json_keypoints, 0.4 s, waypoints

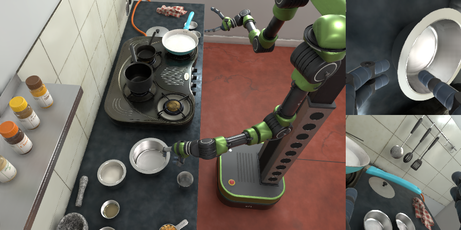R 402 -665 134, 97 -24 5, -21 -70 68, 126, tips 0 -75 145, 12 74 147, -12 74 147. L 574 340 30, 47 -8 -88, 86 -16 48, 40, tips 0 29 146, 12 -28 147, -12 -28 147. Camera 499 973 1226, 6 -60 -80, -100 -9 0
{"right": {"points": [285.6, -636.8, 128.0, 417.2, -614.0, 84.2, 386.9, -716.5, 183.8], "thumb": [0.0, -75.3, 145.2], "index": [11.5, 74.1, 146.6], "middle": [-11.5, 74.1, 146.8]}, "left": {"points": [517.1, 349.9, 135.7, 599.6, 335.4, 44.8, 548.0, 344.7, 16.1], "thumb": [0.0, 29.3, 145.7], "index": [11.5, -27.6, 146.8], "middle": [-11.5, -27.6, 146.8]}}

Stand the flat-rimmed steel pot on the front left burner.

{"right": {"points": [285.6, -636.8, 128.0, 417.1, -614.0, 84.3, 386.8, -716.4, 184.0], "thumb": [0.0, -75.3, 145.3], "index": [11.5, 74.3, 146.7], "middle": [-11.5, 74.0, 146.8]}, "left": {"points": [537.0, 345.9, 88.0, 615.0, 332.5, -5.4, 573.0, 340.1, -28.9], "thumb": [0.0, 22.7, 145.7], "index": [11.5, -22.6, 146.8], "middle": [-11.5, -22.6, 146.8]}}
